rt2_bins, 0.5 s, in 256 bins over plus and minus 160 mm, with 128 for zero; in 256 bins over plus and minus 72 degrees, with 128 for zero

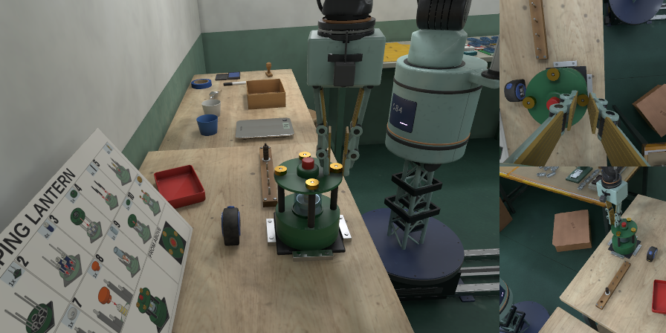R 703 467 177, 0 0 -100, -86 51 0, 23. Base. Camera 1050 998 525, -26 -83 -49, -94 33 -6

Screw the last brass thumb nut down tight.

0 127 128 129 128 128 119 255 128 128 128
